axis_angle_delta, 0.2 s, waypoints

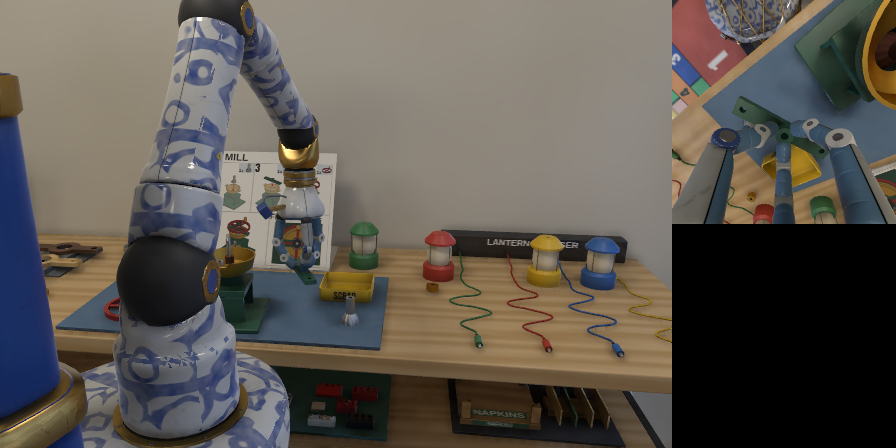R 485 101 124, -5 -4 -100, 69 72 -6, 17, tips 0 -16 146, 15 8 146, -15 8 147. Base. Camera -398 -445 503, 85 45 -28, 47 -88 0

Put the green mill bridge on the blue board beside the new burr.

position: 0.1 -0.1 -4.6; rotation: 0.05 -0.12 0.99 2.7; gripper: 0.2; thumb: 0.0 0.9 -0.4; index: -1.5 -0.6 -0.8; middle: 1.6 -0.6 -0.9
